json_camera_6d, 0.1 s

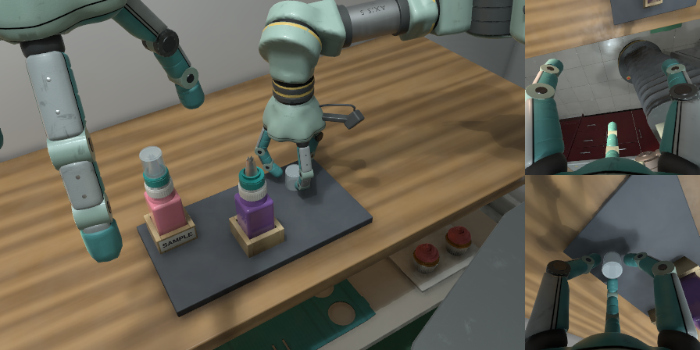R 53 -6 774, 5 74 67, -68 52 -52, 39, tips 0 -28 147, 24 14 147, -24 14 147. L -109 -19 306, 5 74 67, 67 -52 52, 142, tips 0 82 147, 71 -41 147, -71 -41 147. Base. Camera 562, -5 -74 -67
{"right": {"position": [0.053, -0.006, 0.774], "rotation": [0.730, 0.428, -0.533, -0.681, 0.517, -0.518], "gripper": 0.039, "thumb": [0.000, -0.028, 0.147], "index": [0.024, 0.014, 0.147], "middle": [-0.024, 0.014, 0.147]}, "left": {"position": [-0.109, -0.019, 0.306], "rotation": [-0.737, -0.422, 0.528, 0.673, -0.522, 0.524], "gripper": 0.142, "thumb": [0.000, 0.082, 0.147], "index": [0.071, -0.041, 0.147], "middle": [-0.071, -0.041, 0.147]}, "base": [0.000, 0.000, 0.000]}

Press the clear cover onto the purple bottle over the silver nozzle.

{"right": {"position": [0.053, -0.006, 0.774], "rotation": [0.730, 0.428, -0.533, -0.681, 0.517, -0.518], "gripper": 0.023, "thumb": [0.000, -0.020, 0.146], "index": [0.016, 0.010, 0.146], "middle": [-0.016, 0.009, 0.146]}, "left": {"position": [-0.109, -0.019, 0.306], "rotation": [-0.737, -0.422, 0.528, 0.673, -0.522, 0.524], "gripper": 0.142, "thumb": [0.000, 0.082, 0.147], "index": [0.071, -0.041, 0.147], "middle": [-0.071, -0.041, 0.147]}, "base": [0.000, 0.000, 0.000]}
